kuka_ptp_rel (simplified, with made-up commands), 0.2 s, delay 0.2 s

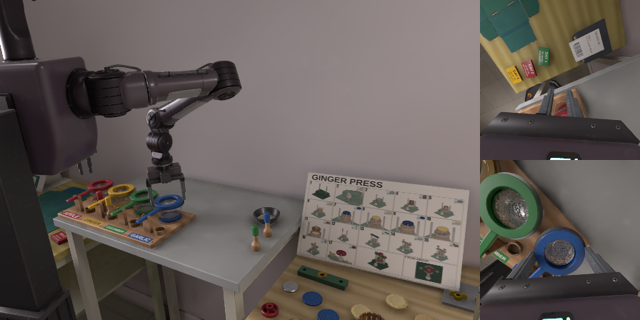R joints 91 51 -121 124 -64 -16 126, 336 -199 87, 0 0 -100, 53 -84 1, 96. L joints 100 41 -125 92 -62 6 3, 502 244 112, 0 0 -100, 68 -74 0, 24. Torso joints 916. Base. Camera -748 -776 636, 91 26 -33, 25 -97 -7

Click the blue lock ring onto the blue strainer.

R: PTP_REL {A1 0.02, A2 0.02, A3 0.03, A4 0.04, A5 -0.05, A6 0.02, A7 0.03}
R: GRIP(84.0)
